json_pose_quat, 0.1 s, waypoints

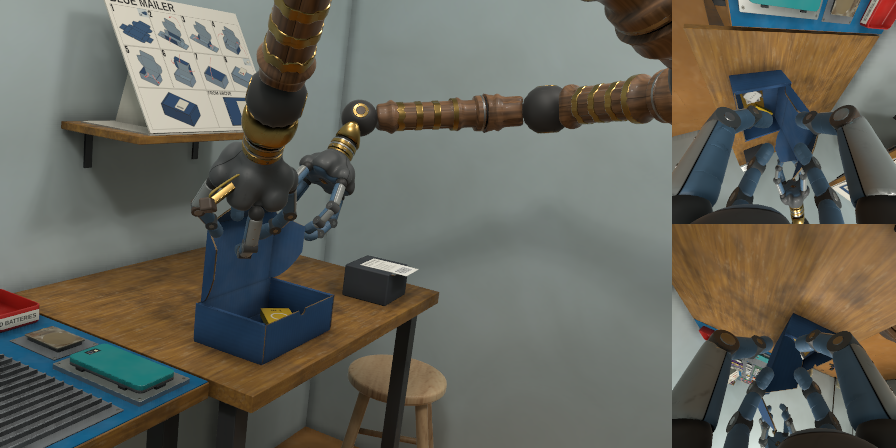R 840 -117 975, 8 59 -80, -94 32 14, 51, tips 0 -35 179, 35 0 179, -1 35 178, -35 0 179. L 735 231 1036, 45 -40 -80, 67 74 0, 51, tips 0 36 179, 35 0 179, 0 -35 179, -35 0 179. Base. Camera 54 1140 1309, 47 -85 -21, -86 -50 11
{"right": {"position": [0.840, -0.117, 0.975], "rotation": [0.211, -0.535, 0.784, 0.232], "gripper": 0.051, "thumb": [0.000, -0.035, 0.179], "index": [0.035, 0.000, 0.179], "middle": [-0.001, 0.035, 0.178], "ring": [-0.035, 0.000, 0.179]}, "left": {"position": [0.735, 0.231, 1.036], "rotation": [0.298, 0.341, 0.885, -0.113], "gripper": 0.051, "thumb": [0.000, 0.036, 0.179], "index": [0.035, 0.000, 0.179], "middle": [0.000, -0.035, 0.179], "ring": [-0.035, 0.000, 0.179]}, "base": [0.000, 0.000, 0.000]}

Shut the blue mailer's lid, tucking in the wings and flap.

{"right": {"position": [0.847, -0.116, 0.974], "rotation": [0.211, -0.534, 0.786, 0.230], "index": [0.035, -0.001, 0.179], "middle": [0.000, 0.036, 0.178]}, "left": {"position": [0.739, 0.235, 1.032], "rotation": [0.297, 0.337, 0.887, -0.108], "gripper": 0.052, "thumb": [0.000, 0.036, 0.178], "middle": [0.000, -0.035, 0.178], "ring": [-0.035, 0.001, 0.178]}}
